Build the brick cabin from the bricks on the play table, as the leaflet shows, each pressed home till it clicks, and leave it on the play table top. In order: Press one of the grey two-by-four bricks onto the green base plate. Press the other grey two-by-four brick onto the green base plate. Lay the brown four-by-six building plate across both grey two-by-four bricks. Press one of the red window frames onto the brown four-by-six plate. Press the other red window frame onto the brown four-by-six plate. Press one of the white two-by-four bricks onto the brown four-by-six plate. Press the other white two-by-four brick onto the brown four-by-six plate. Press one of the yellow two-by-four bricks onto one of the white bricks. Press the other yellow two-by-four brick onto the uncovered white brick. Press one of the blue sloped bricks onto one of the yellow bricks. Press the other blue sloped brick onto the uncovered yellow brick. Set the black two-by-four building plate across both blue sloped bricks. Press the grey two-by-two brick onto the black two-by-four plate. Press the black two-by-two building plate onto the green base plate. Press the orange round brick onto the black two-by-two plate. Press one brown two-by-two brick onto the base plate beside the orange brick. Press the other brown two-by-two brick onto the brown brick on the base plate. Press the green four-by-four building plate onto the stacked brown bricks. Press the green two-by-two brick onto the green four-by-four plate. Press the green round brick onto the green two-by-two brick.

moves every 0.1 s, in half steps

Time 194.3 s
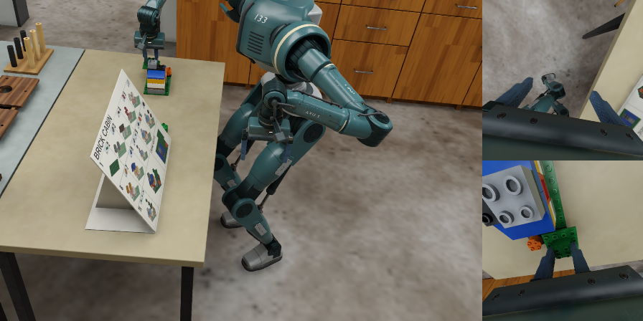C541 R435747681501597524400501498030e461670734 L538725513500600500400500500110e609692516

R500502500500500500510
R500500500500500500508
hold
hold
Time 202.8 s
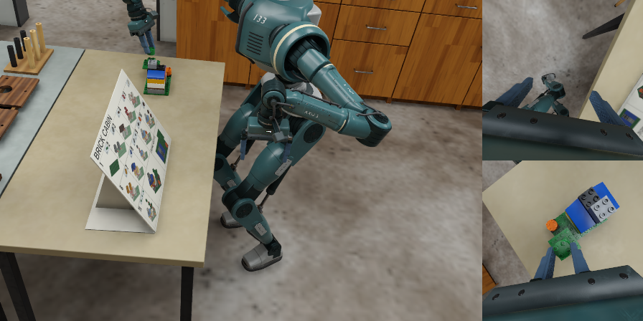C541 R435737681531594489464501407030e469674741 L538725513500600500400500500110e609692516

R500520500
R500506500
hold
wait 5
R502506500500498500500
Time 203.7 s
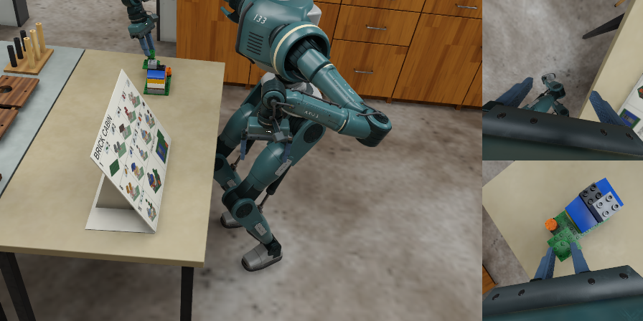C541 R435739681531594489463501407030e469674741 L538725513500600500400500500110e609692516

R502514498
R500516498
R500514500
R500516500
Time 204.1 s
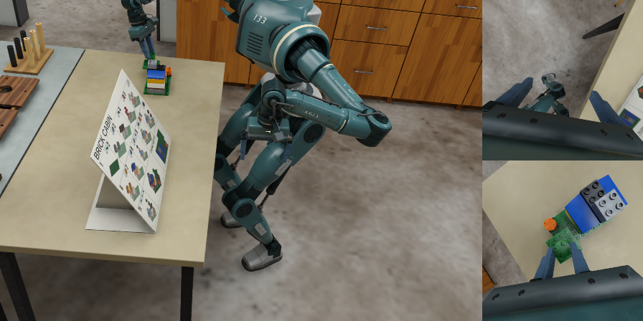C541 R435742681531594489464501407030e468675740 L538725513500600500400500500110e609692516

R500518500
R502522500
R502524500
R502524500
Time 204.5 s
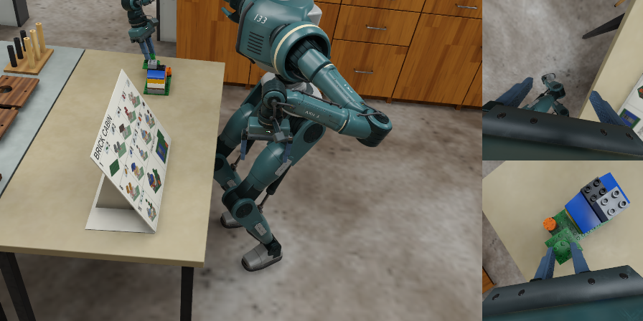C541 R435743681531594489464501407030e468675740 L538725513500600500400500500110e609692516

hold
hold
R502512500
R500502500500500500510
R500500500500500500508
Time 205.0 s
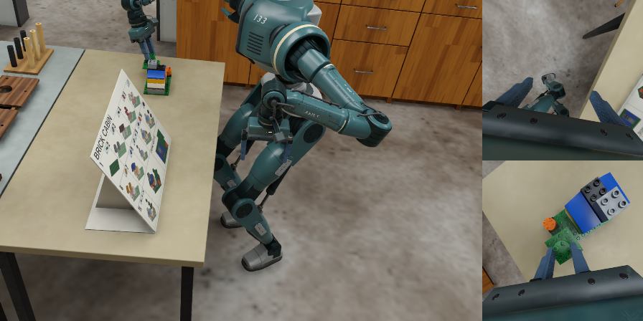C541 R435743681532594489464501407034e468675740 L538725513500600500400500500110e609693516

hold
hold
hold
hold
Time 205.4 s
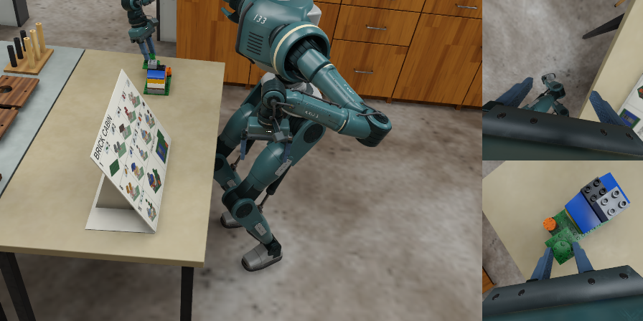C541 R435743681532594489464501407038e468675740 L538725513500600500400500500110e609692516

R500486500500500502503
R500470502501500506515
R505450505504500512500
R512438512506500515517
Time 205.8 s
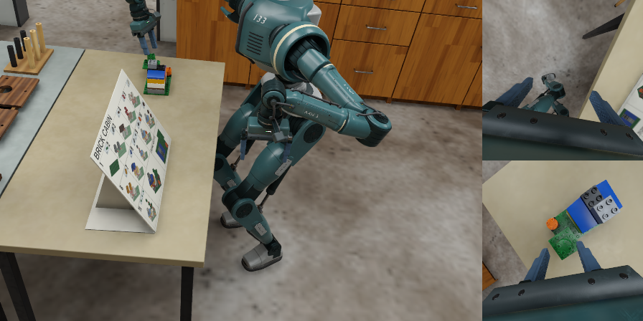C541 R436735682525596491464500407057e470674742 L538725513500600500400500500110e609692516

R519438518507500519500
R528444524507500521517
R536452529507500521500
R541460533509500519513
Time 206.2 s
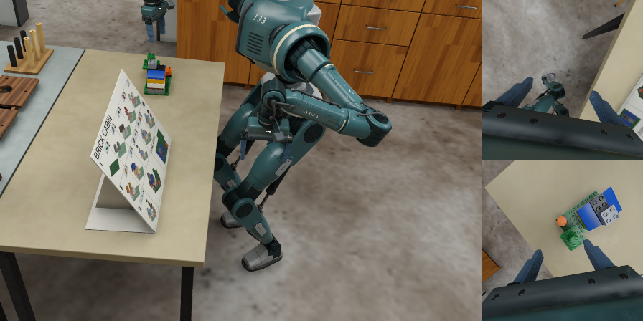C541 R442723688510599496464500407083e480673749 L538725513500600500400500500110e609692516

R541476531506500517500
R536494527504498514503
R525512519503498508500
R511522509503500504500
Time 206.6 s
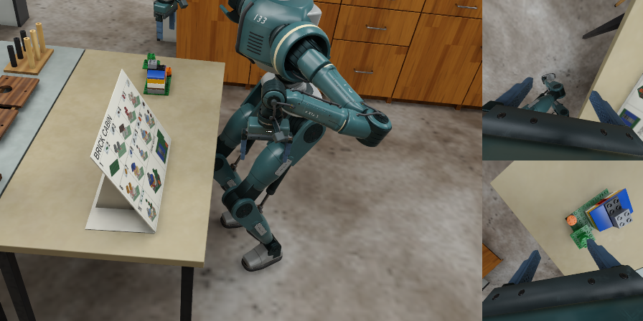C541 R449722693500600500465500406090e491674754 L538725513500600500400500500110e609692516

R502516502
R500506500
hold
hold
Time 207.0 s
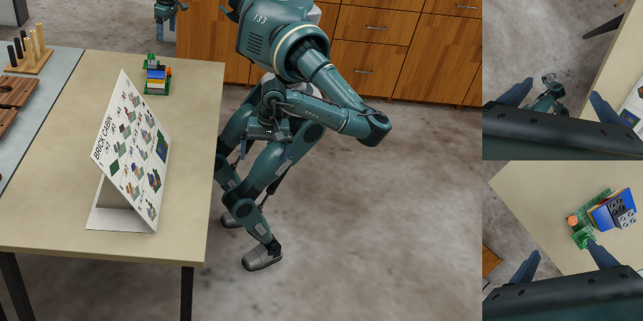C541 R449724693500600500465500406090e491674754 L538725513500600500400500500110e609692516

hold
hold
hold
hold
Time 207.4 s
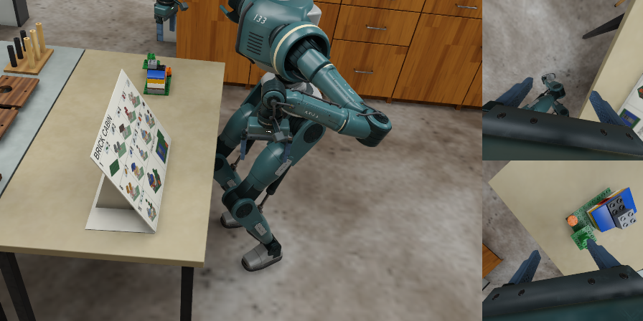C541 R449724693500600500465500406090e491674754 L538725513500600500400500500110e609692516

hold
hold
hold
hold
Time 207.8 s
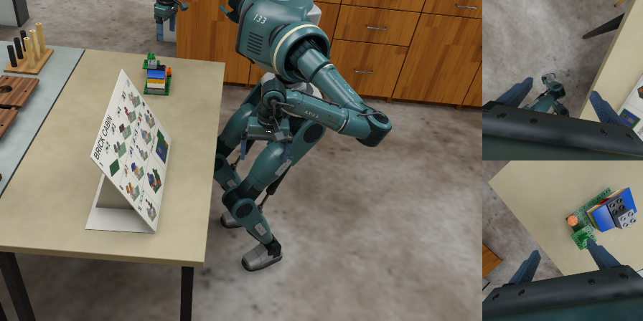C541 R449724693500600500465500406090e491674754 L538725513500600500400500500110e609692516

done
